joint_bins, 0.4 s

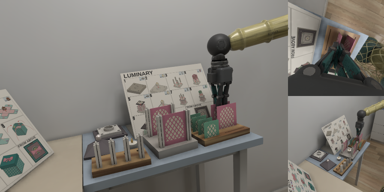R joints 121 48 63 115 108 79 -29, 657 -185 112, 0 0 -100, -100 0 0, 1. Torso joints 495. Camera 30 365 335, 92 -33 -20, -36 -93 -10

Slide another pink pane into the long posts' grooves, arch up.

133 128 130 127 134 133 126 0 128
